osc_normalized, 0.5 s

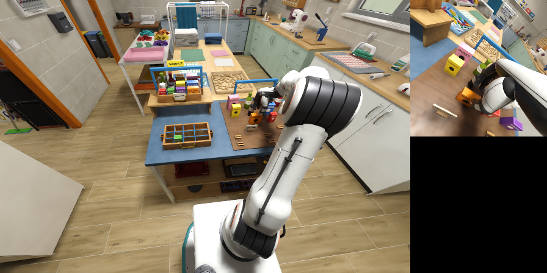R 678 -276 124, 1 0 -100, 100 1 1, 36, tips 21 38 177, 34 94 178, 9 95 178, -14 57 94, -30 56 84. Base. Camera 19 146 687, 64 -7 -76, -11 -99 0

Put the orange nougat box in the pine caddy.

[-0.007, 0.006, -0.115, 0.000, 0.000, 0.000, 0.48, 0.000, 0.000, 0.000, 0.000, 0.000, 0.000, 0.000, 0.000, 0.000, 0.000, 0.000, 0.000, 0.000, 0.000, 0.000, 0.000, 0.000, 0.000]
